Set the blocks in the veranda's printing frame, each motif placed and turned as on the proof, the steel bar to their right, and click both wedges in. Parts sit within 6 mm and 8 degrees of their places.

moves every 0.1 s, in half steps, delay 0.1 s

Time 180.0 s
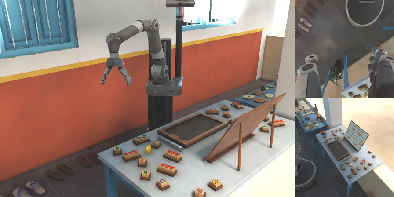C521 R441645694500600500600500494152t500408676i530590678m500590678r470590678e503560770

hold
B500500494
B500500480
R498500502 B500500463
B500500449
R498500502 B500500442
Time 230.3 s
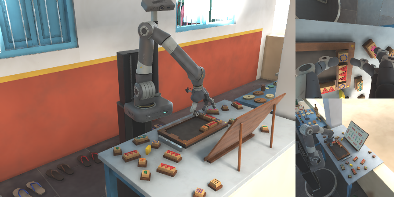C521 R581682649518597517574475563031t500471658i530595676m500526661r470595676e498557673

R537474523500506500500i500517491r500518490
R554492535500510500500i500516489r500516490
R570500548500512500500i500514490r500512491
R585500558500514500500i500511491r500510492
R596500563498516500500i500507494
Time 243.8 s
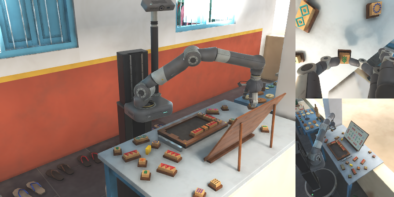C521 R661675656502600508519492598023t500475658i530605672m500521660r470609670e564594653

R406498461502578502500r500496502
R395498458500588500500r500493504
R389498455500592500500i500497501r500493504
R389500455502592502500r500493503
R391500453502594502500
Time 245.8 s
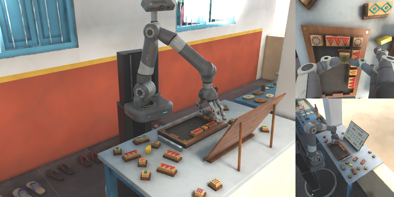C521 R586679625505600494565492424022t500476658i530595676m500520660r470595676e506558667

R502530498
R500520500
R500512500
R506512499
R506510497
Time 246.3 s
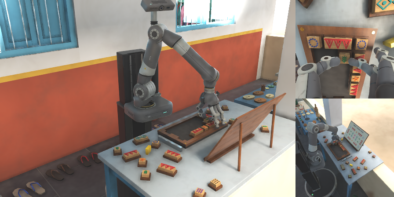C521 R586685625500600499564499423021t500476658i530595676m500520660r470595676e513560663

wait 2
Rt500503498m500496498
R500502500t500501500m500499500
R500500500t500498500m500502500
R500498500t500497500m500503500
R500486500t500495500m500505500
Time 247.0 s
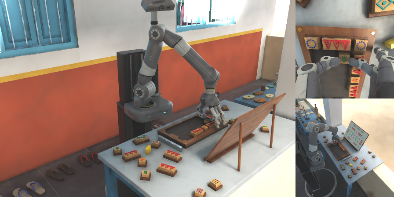C521 R587686625500600499564499424022t500475658i530595676m500521660r470595676e514560662

R500470502
R503462506500496500500t500498500i500514492m500504500r500514492
R510464517500492500500i500519489r500517491
R522478533498486498500i500520488r500517490
R532492547496480497500i500518488r500516489
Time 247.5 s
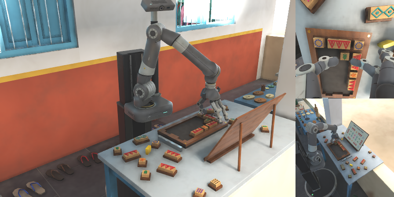C521 R588678627501600499568498426032t500471658i530609669m500526660r470608669e511559665

R540500562497472496500i500512491r500513490
R549500573495466493500i500508493r500510492
R554500582495464493500r500506495
R557500586495462491500i500502498
R559502589497462492500
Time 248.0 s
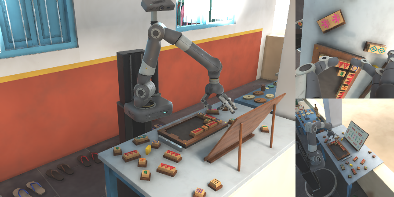C521 R602677647507600495586491450032t500471658i530623658m500526660r470624658e512559668

R559500589497462490500
R559500589497462490500
R557500588499460490500
R555498584501462490500
R550500575501466490500
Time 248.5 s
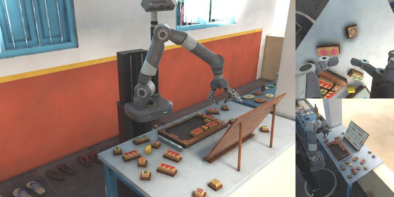C521 R618678672517599497598483486032t500471658i530624657m500526660r470625657e519561670

R544508564501472492500
R534516551501478494500
R522524533501484494500
R514526518501490496500
R505520509
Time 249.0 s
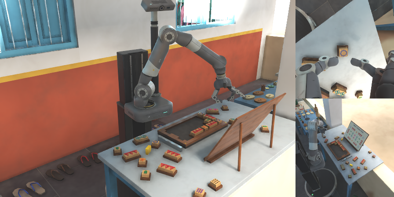C521 R628682686522597501597478508032t500471658i530624657m500527660r470625657e528564670

R502510502
R500502500
hold
hold
hold
R498518498
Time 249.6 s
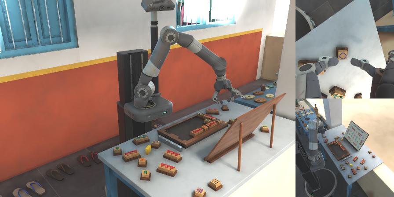C521 R629684687523597502597477509032t500471658i530624657m500527660r470625657e530565670

R500536498
R500534500
R500518500500500498500t500505500m500496500
R498508500t500507500m500493500
Rt500502499i500499501m500497499r500499501
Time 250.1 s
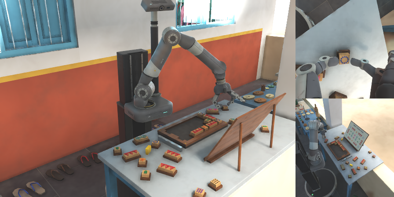C521 R629690687523597502597477509029t500473658i530624657m500525660r470625657e533567670

Rt500502500i500501500m500498500r500499500
Rt500500499i500500501m500498499
Rt500502499i500495504m500494498r500497502
R500496498t500504497i500492507m500491496r500495504
R500484500t500504498i500492506r500494505
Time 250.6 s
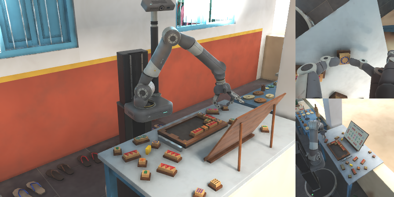C521 R629690687523597502597476509025t500474658i530622659m500522660r470618663e533567670

R500468500t500505498i500492506m500491497r500494504
R495452491500498500500i500492506r500496503
R486442482500496500500i500492505r500497502
R474448468500494500500i500492505m500491496r500495503
R464460453500492502500i500492505r500497502
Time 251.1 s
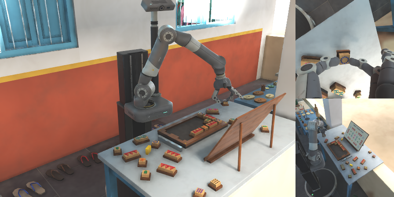C521 R627679684524597502596476511024t500474658i530610669m500522660r470610669e526564670

R454478435502490502500i500492505r500497502
R446494422502488500500i500492505r500496502
R439500413500486500500r500497501
R433500410500486502500
R432500408500486502500i500499500r500496502
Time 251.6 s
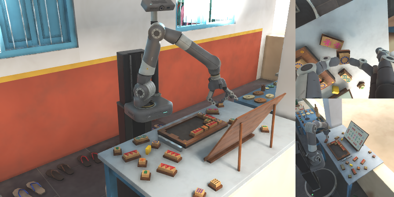C521 R612675664524597505595476522024t500474658i530599675m500522660r470604672e512559668

R432500406500484502500r500494503
R434500408500484502500
R434500408500486502500i500498501r500495502
R434500406500486502500i500497501r500496502
R432500406500484502500
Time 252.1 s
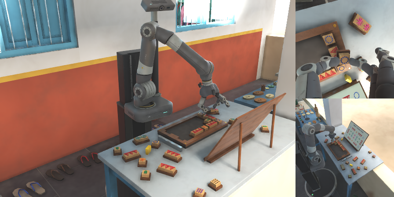C521 R593675638522597509590476535024t500474658i530598675m500522660r470597675e502557669

R434500408498484502500
R434500408498484502500
R434500408500484502500
R434502406500486502500
R434502406500486502500
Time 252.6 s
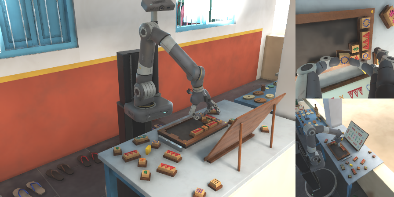C521 R574675612521597512584476549024t500474658i530595676m500522660r470595676e500558665

R434500408500484502500
R437500413498486500500
R442500420498488500500
R450500433500490502500
R461502446500492502500
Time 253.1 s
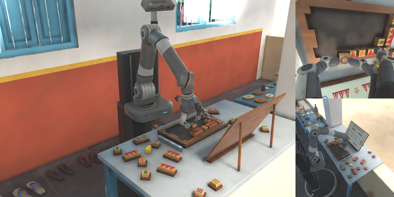C521 R556675588519597515576476560024t500474658i530595676m500522660r470595676e502559655

R475512464498494502500
R485522480e515506482
R493518489500498500500
R498510498
hold
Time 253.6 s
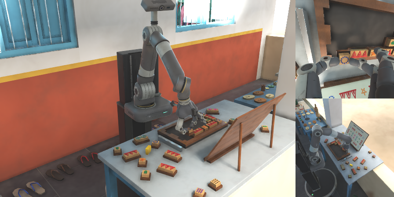C521 R551679581518597516574476563024t500474658i530595676m500522660r470595676e504561648

hold
hold
hold
R500514500
R502530500502500498500
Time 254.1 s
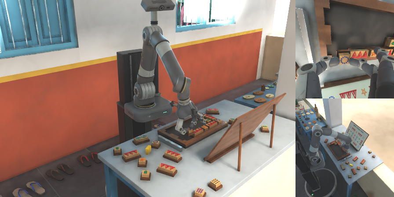C521 R551679581518597515574476563024t500474658i530595676m500522660r470595676e504561648

R502530500
R500520500
R502514500
R506514499
R504510499
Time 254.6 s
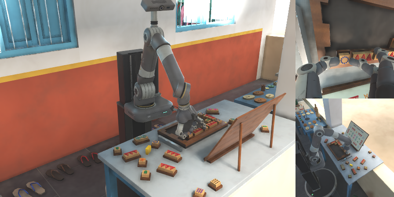C521 R552686581519597517573475563024t500474658i530595676m500522660r470595676e506563645

hold
hold
hold
R500502500t500504498i500499500m500493496
Rt500501500i500499500m500497499
R500500500t500499500i500501500m500501500
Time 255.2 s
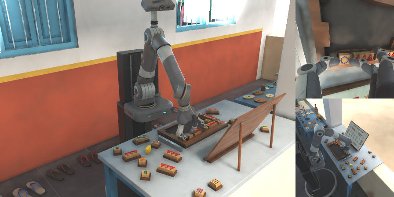C521 R552687581519597517573475563024t500474658i530594676m500522660r470595676e507563644

R500496500t500498500i500501500m500502500
R500484500t500496500m500504500
R498470500
R490460497500502500500t500498500i500509495m500503500r500510495
R479458493500504500500i500517491r500517491
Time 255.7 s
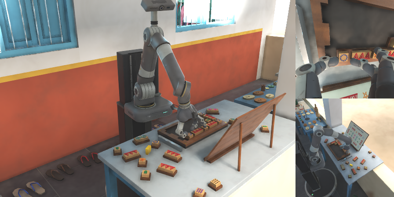C521 R552682581519597516574475563031t500471658i530596676m500525661r470595676e506562645

R457474488500508500500i500523486r500521487
R438492482500510500500i500518488r500518487
R418500477500512500500t500501500i500512491r500513490
R401500471500516500500i500507494r500509493
R389500469500518502500i500505496r500505496
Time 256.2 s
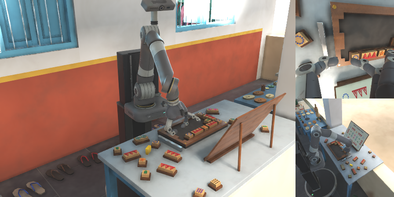C521 R535677576521597514579475556032t500471658i530621660m500526661r470621660e500561649

R383500466500520502500
R383500466500520502500i500503497r500501499
R381500466500518502500i500501499
R381502466500518502500i500501499
R382502464500520502500
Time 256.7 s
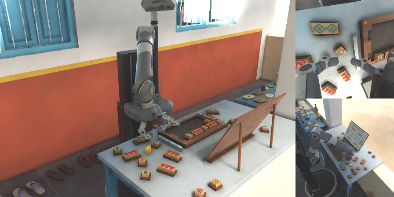C521 R503677567522597510588476540032t500471658i530624657m500526661r470623658e494561646

R381500466500520502500r500502498
R381500466500518502500
R387500467500518502500
R397502470500518502500
R414508476500514502500
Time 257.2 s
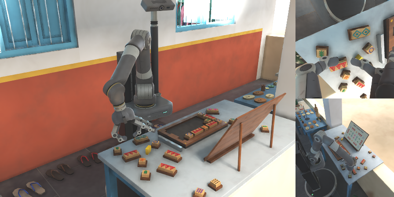C521 R470677557523597506594476523032t500471658i530625657m500526661r470623659e488565636

R432514481500512502500e487518464
R453524486498508502500
R473528492498504502500
R486520498
R496510497
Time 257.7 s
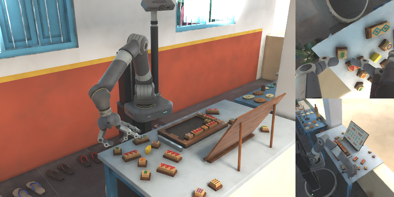C521 R456683554523597504596476516032t500471658i530625657m500526661r470623659e483569627

hold
hold
hold
R502520500
R502538500
R502534500
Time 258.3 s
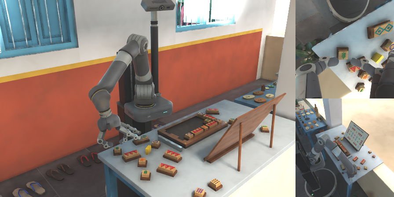C521 R456685553523597504596477516032t500471658i530625657m500526661r470623659e483570625

R500518500t500504500m500495500r500502498
R500508500t500505500
R500504500m500494500
Rt500504500m500499500
Rt500500499i500499501m500496498r500502498
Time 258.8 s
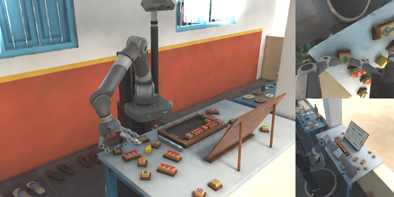C521 R456690553523597504596477516026t500475658i530625657m500523661r470622659e483572623

Rt500501498i500495504m500494497r500499500
R500498500i500493506r500497502
R500484500t500502499i500493506m500494498r500497502
R502468500t500503499i500492506r500499501
R509452505500502500500t500504499i500493505m500494498r500501500
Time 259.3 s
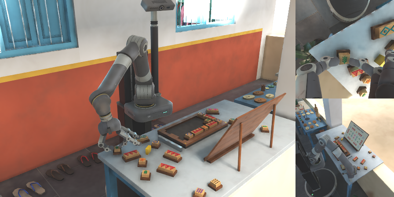C521 R456688553523597504596477516025t500474658i530618663m500522660r470614666e483571624

R518442513500504500500t500505498i500493505m500493497r500500499
R533446523500508500500i500492505m500492497r500498502
R550458533502512500500t500506498i500492505m500491497r500493505
R567478545502516500500i500492505m500491496r500492505
R581492555500520498500i500492505r500492505
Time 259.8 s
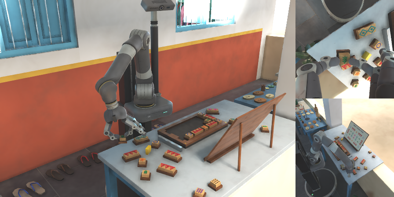C521 R465675559523597502597477508024t500474658i530606670m500522660r470611668e486565636

R591498561500522498500i500493504r500495503
R594500563502522500500r500494503
R598500564502522500500
R598498564500522498500i500498501
R596498565500522498500i500498501r500495502
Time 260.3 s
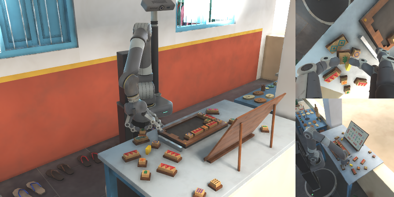C521 R491675576522597497597477487024t500475658i530599675m500522660r470601674e489558660

R594500565502524498500
R596500563502524498500t500505497r500495502
R596500563500522498500
R596498565500522498500
R596498565500522498500
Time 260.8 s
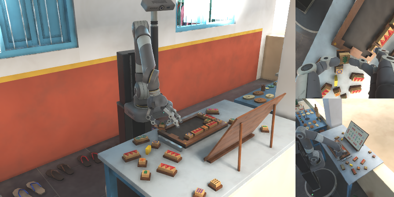C521 R518675594521597491591477466024t500475658i530597676m500522660r470595676e486557681

R596500563500524498500
R596500563502524498500
R598498564502522498500
R598498564500522498500
R598500564500522498500
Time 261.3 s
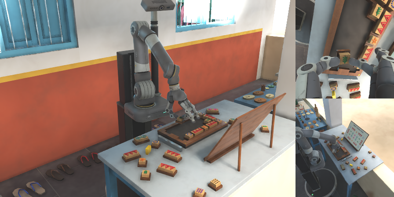C521 R545675612518597487581477446024t500475658i530597676m500522660r470595676e485558691

R598500564500522498500
R595498559502522498500
R587498556503520496500
R573500546501516496500
R558502536500514498500
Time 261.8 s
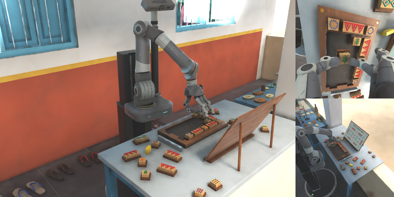C521 R571675628516597483568477431024t500475658i530597676m500522660r470595676e490557689

R541510526502510498500
R524520515
R511518506500502498500
R504510503
hold
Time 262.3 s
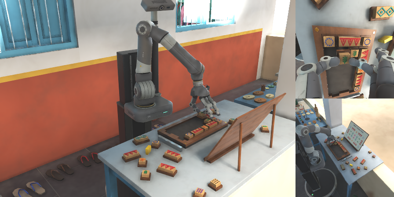C521 R579679633515597482563477426024t500474658i530597676m500522660r470595676e494557682

hold
hold
R498516498499500496500
R498532498497498494500
R498530500
